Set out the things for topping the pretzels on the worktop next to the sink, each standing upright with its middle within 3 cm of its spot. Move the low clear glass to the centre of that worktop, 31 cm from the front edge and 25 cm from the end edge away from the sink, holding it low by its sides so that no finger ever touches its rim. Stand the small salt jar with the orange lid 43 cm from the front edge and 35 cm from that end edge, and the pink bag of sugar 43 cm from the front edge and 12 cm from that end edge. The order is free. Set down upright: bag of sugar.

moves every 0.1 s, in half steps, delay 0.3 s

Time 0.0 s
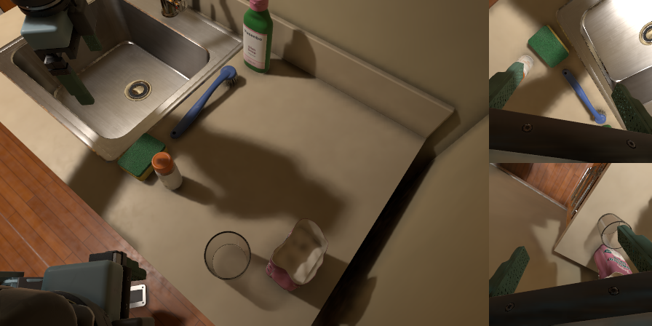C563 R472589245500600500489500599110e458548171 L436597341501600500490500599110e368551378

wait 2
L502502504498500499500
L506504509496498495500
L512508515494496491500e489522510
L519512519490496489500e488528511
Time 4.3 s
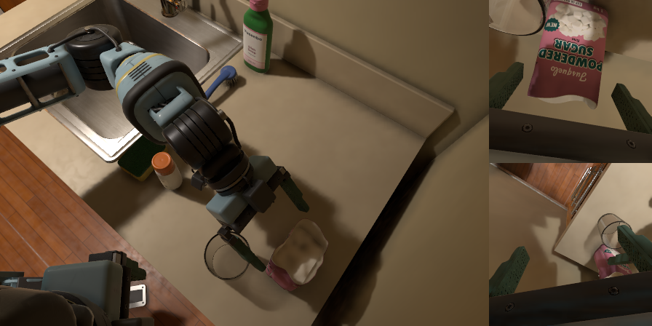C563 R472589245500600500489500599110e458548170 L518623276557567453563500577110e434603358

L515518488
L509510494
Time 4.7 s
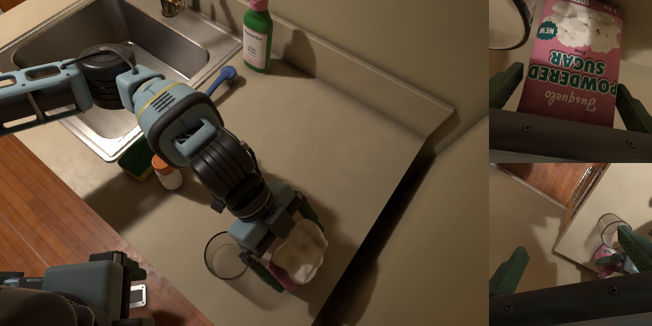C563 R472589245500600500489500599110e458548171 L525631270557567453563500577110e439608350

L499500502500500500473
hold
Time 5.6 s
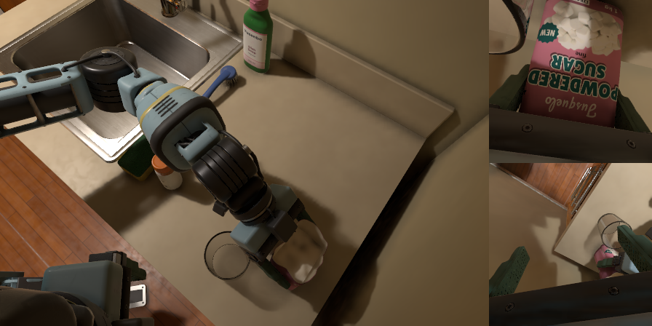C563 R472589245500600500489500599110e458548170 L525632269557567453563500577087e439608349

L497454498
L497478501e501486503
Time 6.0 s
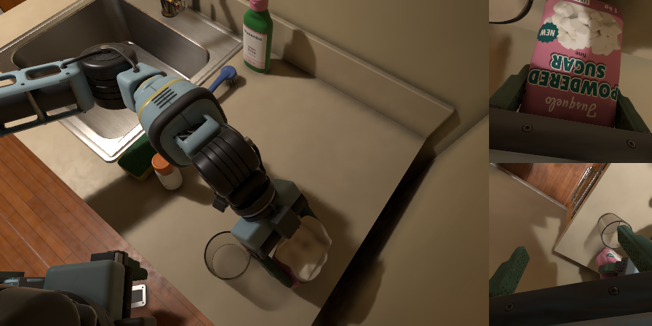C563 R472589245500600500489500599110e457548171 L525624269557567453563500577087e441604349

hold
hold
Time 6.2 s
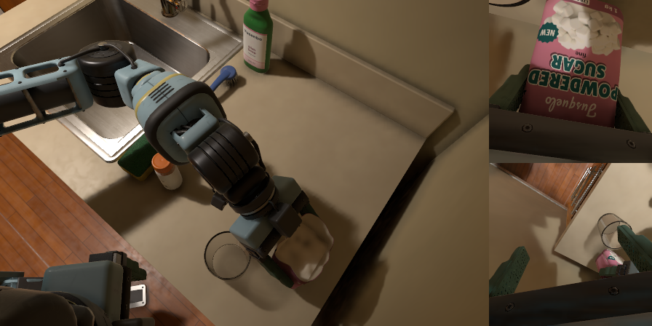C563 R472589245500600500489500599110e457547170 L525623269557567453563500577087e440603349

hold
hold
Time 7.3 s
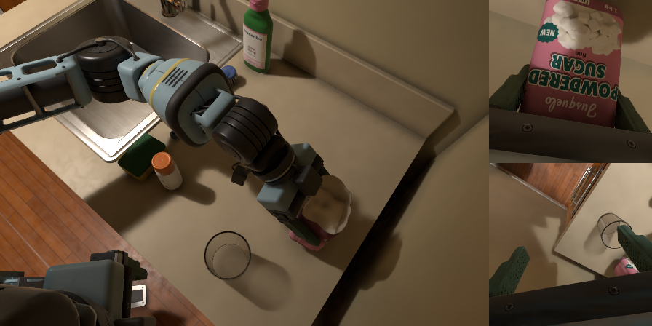C563 R472589245500600500489500599110e458547170 L539624291566567465547500588087e439603351

L553500589499478497500e512490489
L552502587499476497500
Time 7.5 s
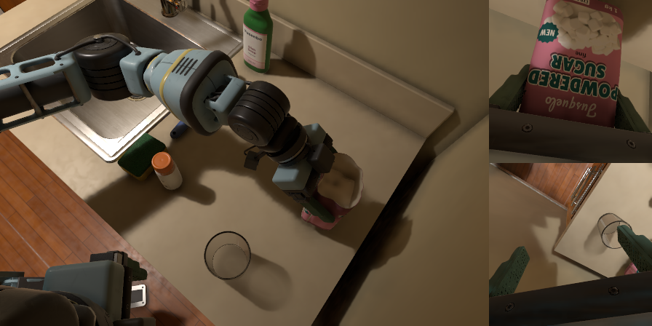C563 R472589245500600500489500599110e458548170 L545625301568567470540500592087e440602351

L548508582501476498500
L538512568501480498500
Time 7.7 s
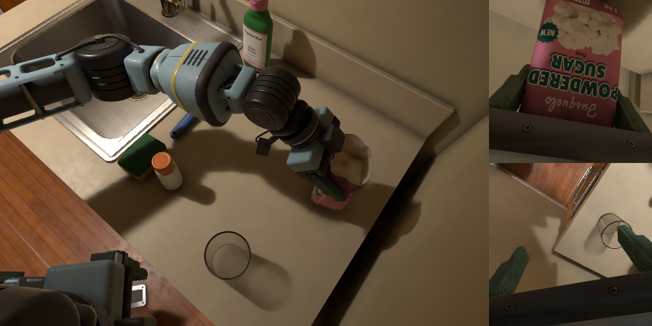C563 R472589245500600500489500599110e458547171 L552625311570567476532500595087e441601349

L527514547500486500500
L515514526500492500500
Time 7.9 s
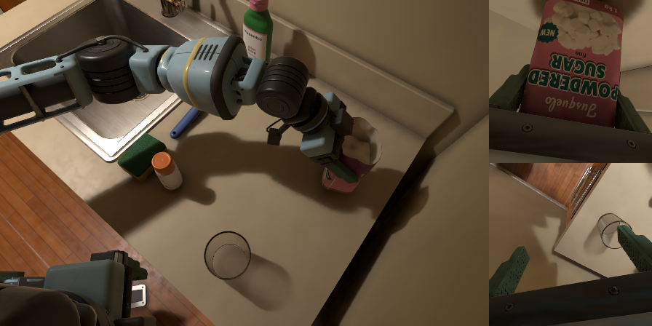C563 R472589245500600500489500599110e458548171 L557627320572567482524500597087e443600347

L505512510
L499506502
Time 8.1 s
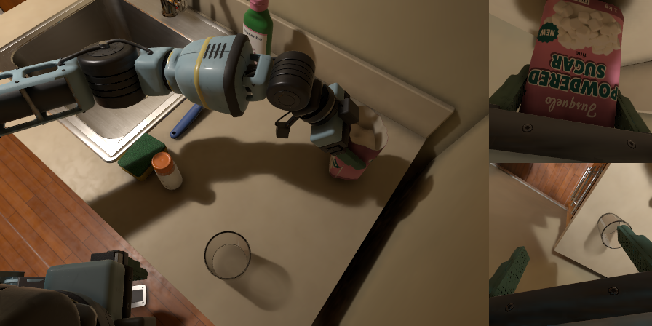C563 R472589245500600500489500599110e458548171 L561629326573567486518500598087e444600344

L498498499
L498498499500498500500
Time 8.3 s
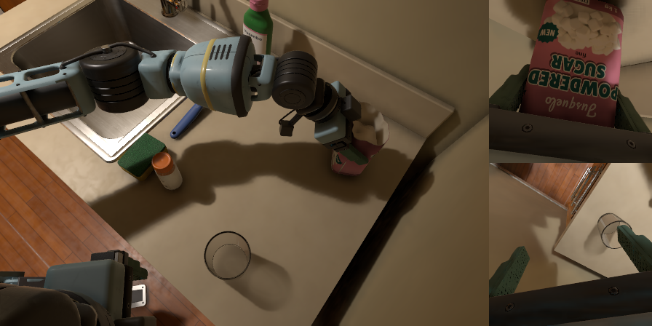C563 R472589245500600500489500599110e458548171 L562631328573567488516500599087e445600343

hold
hold
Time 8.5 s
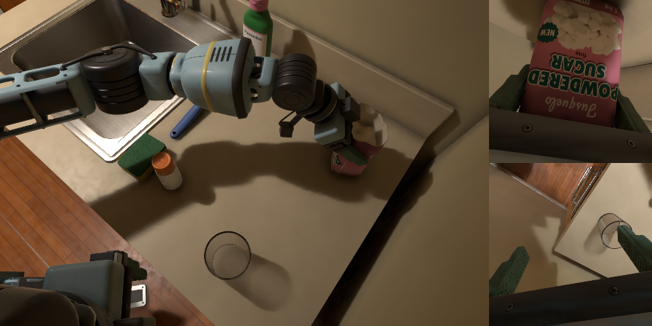C563 R472589245500600500489500599110e458548171 L562631328573567487517500599087e445601343

L500502500500500500520
hold
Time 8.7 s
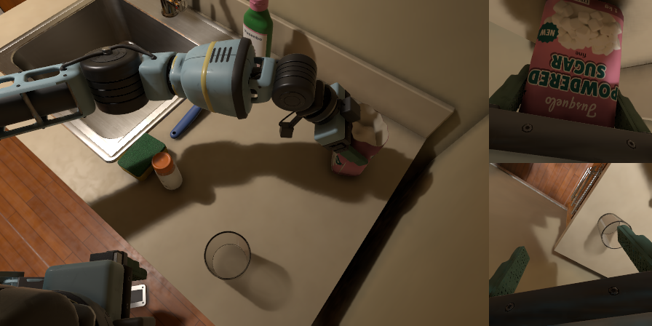C563 R472589245500600500489500599110e458548170 L562631328574567488516500599087e445601343

hold
hold
hold
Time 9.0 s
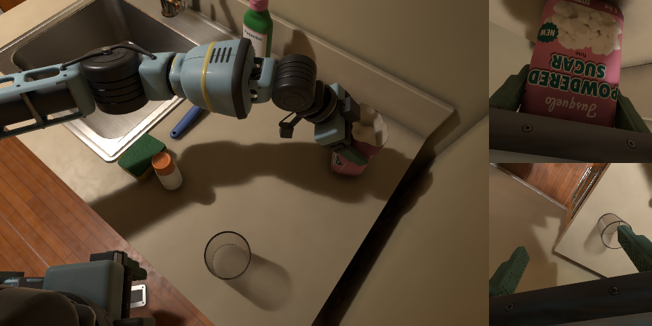C563 R472589245500600500489500599110e458548170 L562631328574567488516500599087e445601343

hold
L497500501502500501504
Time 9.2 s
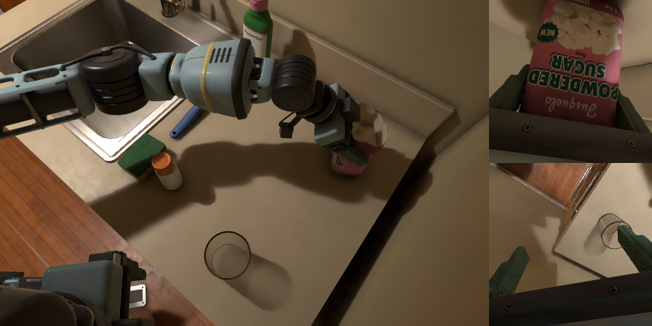C563 R472589245500600500489500599110e458548170 L562631328574566488516500599092e445601342

L487490502
L474474505500500500500
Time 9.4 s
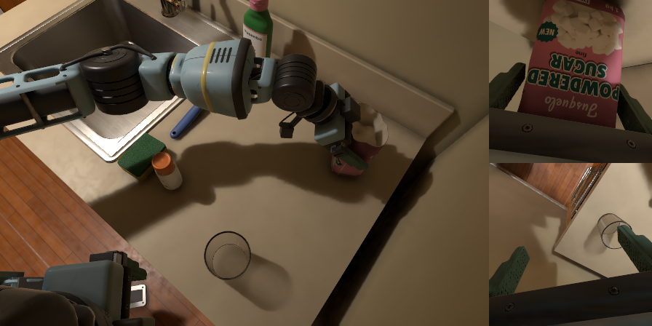C563 R472589245500600500489500599110e458548170 L562631328574567488516500599107e445601342

L458456507
L447442510
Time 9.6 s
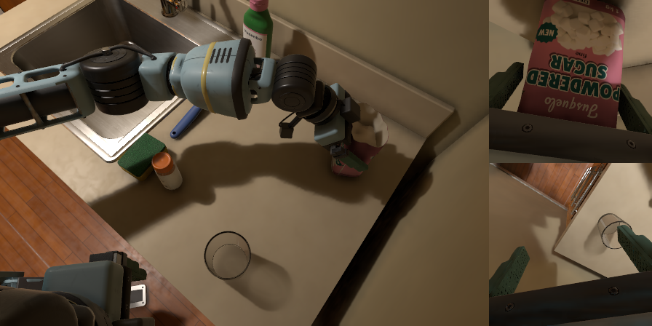C563 R472589245500600500489500599110e458548171 L561631328573567489516499599110e444601344

L445432508e465472553
L454432507e469468542
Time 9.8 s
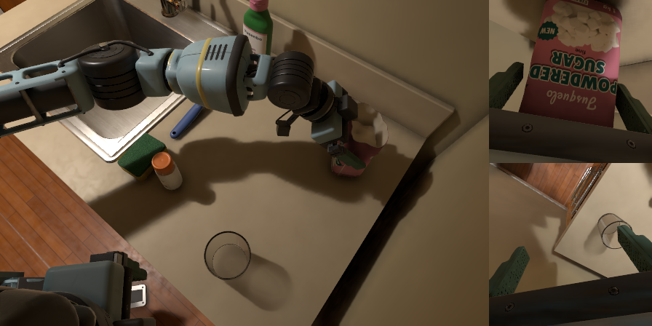C563 R472589245500600500489500599110e458548170 L558628328574567489516500599110e441600349

L467444503
L482466503
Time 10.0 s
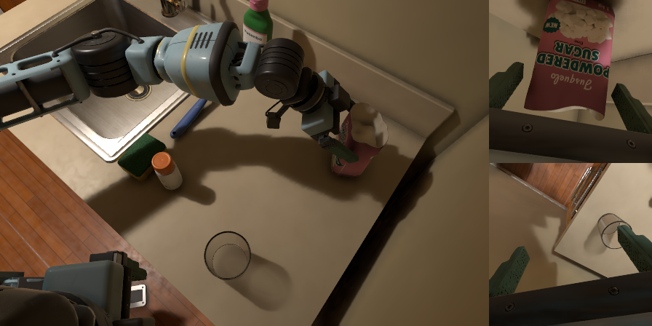C563 R472589245500600500489500599110e458547170 L552621330574567489516499599110e437598355

L493480500
hold
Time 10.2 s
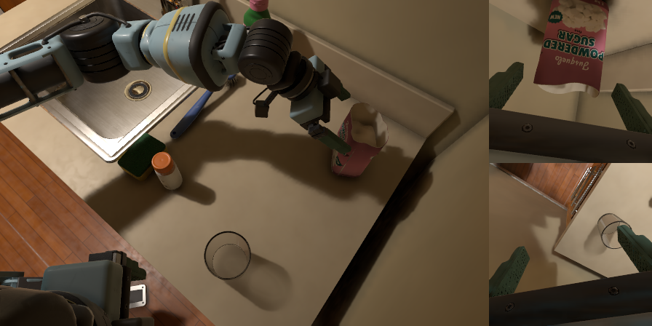C563 R472589245500600500489500599110e458548170 L547614330574567489516499599110e434595359

hold
hold
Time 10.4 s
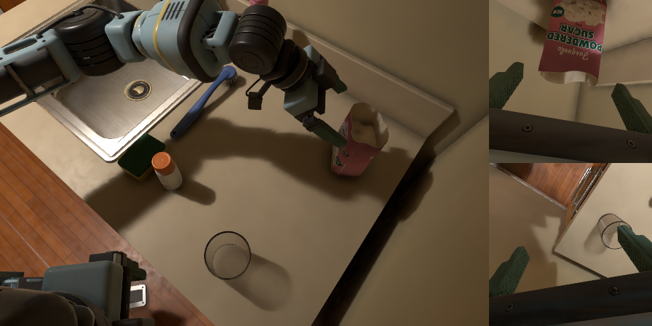C563 R472589245500600500489500599110e458547170 L546610330574567489516499599110e434594359

L482502498500504504500
L461502495500508507500
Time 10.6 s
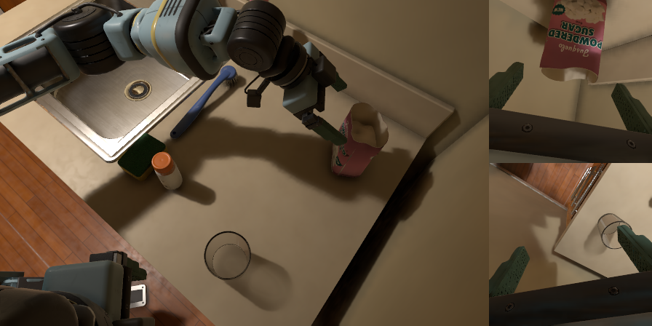C563 R472589245500600500489500599110e458547171 L545610330574567488516500599110e434594359

L433502491503510511500
L408502485502514515500
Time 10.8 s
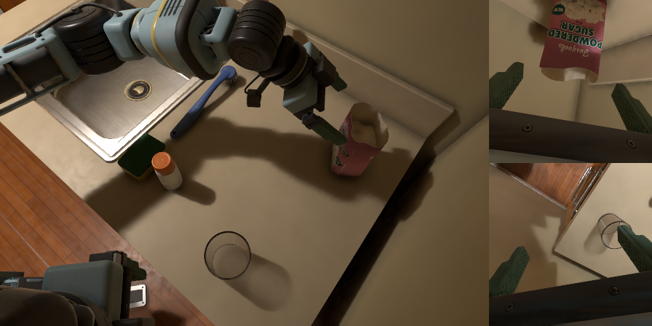C563 R472589245500600500489500599110e458547171 L544611330573568488517500599110e433594360

L396498485503516518500
L392494485506516518500e448484543
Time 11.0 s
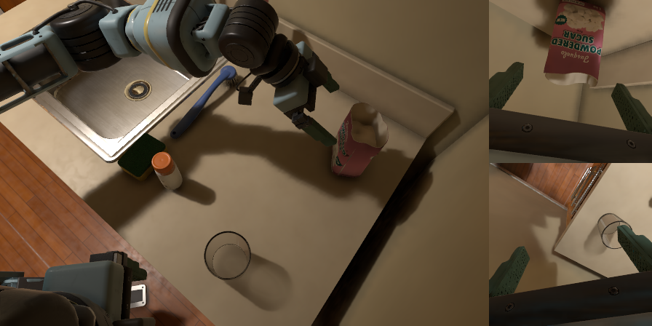C563 R472589245500600500489500599110e458547170 L539611330571569486520500598110e432594362

L392492485506516518500
L391492486506516518500
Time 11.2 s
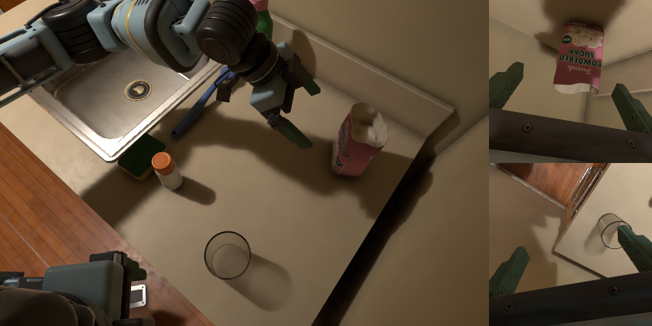C563 R472589245500600500489500599110e458547170 L526611328564575483526500597110e424594368

L392492485506518518500
L392492485506518518500
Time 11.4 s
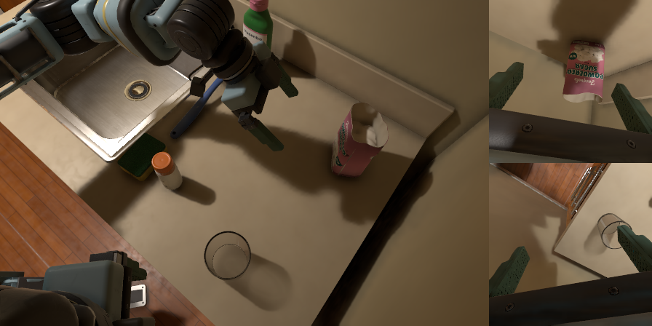C563 R472589245500600500489500599110e458548170 L514610326558579481532499595110e418592373

L391496486506516518500
L389500485507518519500
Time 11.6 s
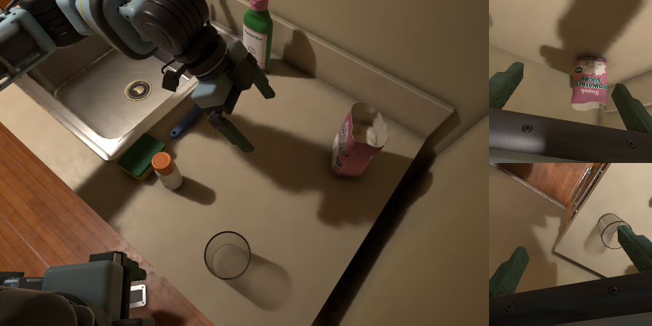C563 R472589245500600500489500599110e458548170 L502609325552583480538499593110e413591376

L389508485509520520500e458486519
L392516487509520520500e460488515
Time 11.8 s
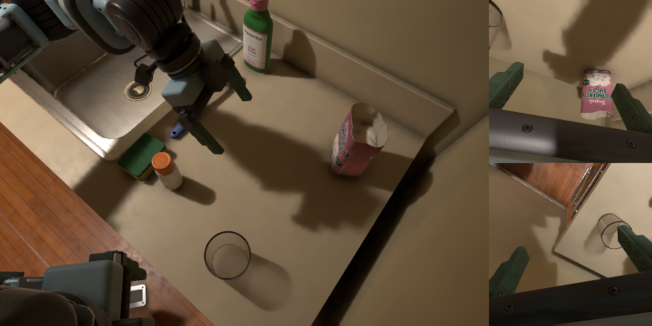C563 R472589245500600500489500599110e458548171 L490609323546586479543499590110e408590379

L401532488511520521500e463496515
L412544490512520519500
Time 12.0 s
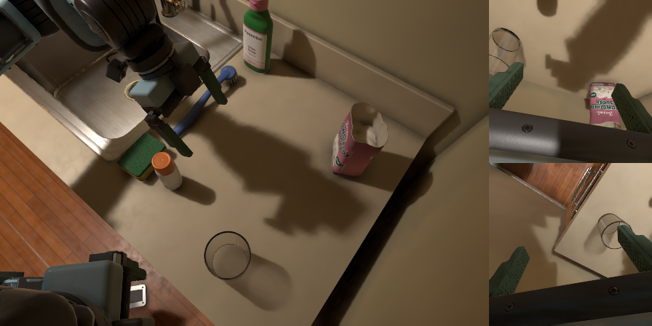C563 R472589245500600500489500599110e458548171 L478610322538590479550499587110e403589381

L436544493511518516500
L464536497507512511500
